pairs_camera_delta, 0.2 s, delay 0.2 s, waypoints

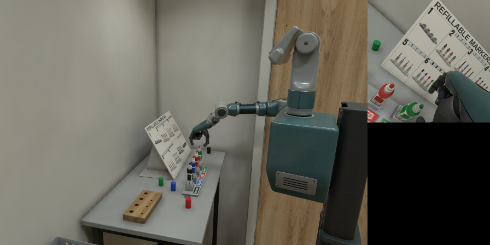R 82 116 1360, -2 95 32, -97 -10 23, 33, tips 18 16 120, 14 83 123, 6 44 74, -10 40 66, -21 39 59. Base. Camera 617, 1 -97 -26

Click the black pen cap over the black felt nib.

position x=+0 y=+0 z=+0 rotation rx=-0.3 ry=+0.0 rz=-0.3 grip=+36 thumb thumb_x=+0 thumb_y=-27 thumb_z=+3 index index_x=+0 index_y=+21 index_z=+0 middle middle_x=+0 middle_y=+0 middle_z=+0 ring ring_x=+0 ring_y=+0 ring_z=+0 little little_x=+0 little_y=+0 little_z=+0 | base forward=+0 left=+0 turn_left=+0.0
